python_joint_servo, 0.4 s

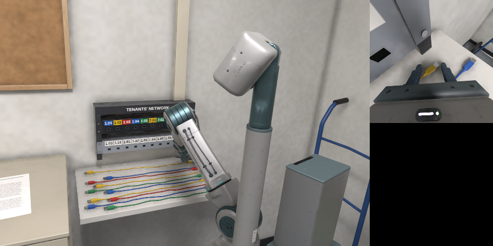R joints -11 44 -40 100 -14 9 56, 649 -291 16, 40 -58 -71, -82 -57 0, 50. Torso joints 373. Base. Camera -416 627 660, 74 -61 -30, -62 -78 5
arm.servo_j([-0.184, 0.765, -0.702, 1.742, -0.241, 0.155, 0.978])
arm.gripper.move(0.050)
torso.move(0.373)
base.move(0.000, 0.000, 0.000)

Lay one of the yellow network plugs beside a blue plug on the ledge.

arm.servo_j([-0.178, 0.765, -0.697, 1.748, -0.242, 0.141, 0.973])
arm.gripper.move(0.000)
